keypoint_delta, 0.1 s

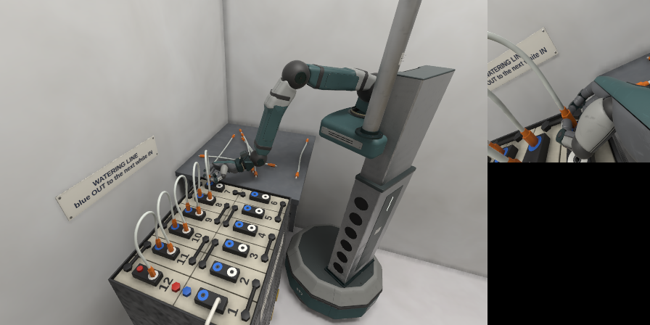R -155 577 762, -60 34 -73, -77 2 64, 1, tips 18 35 106, 19 56 109, 6 45 63. Base. Camera 1479, 0 54 84, 100 1 0

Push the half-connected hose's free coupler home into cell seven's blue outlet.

R500503499497500504503500498t502521487i507473475m500500500 B500500500
